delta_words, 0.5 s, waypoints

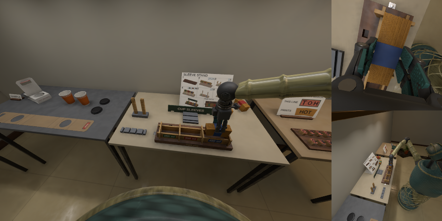R 307 488 422, 15 99 -1, -12 1 -99, 48. Base. Camera 1444, 0 66 75, 100 0 0

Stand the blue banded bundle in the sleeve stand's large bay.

R left 1 down 13 tipnear 1 tipleft 1 close 4 B500500500
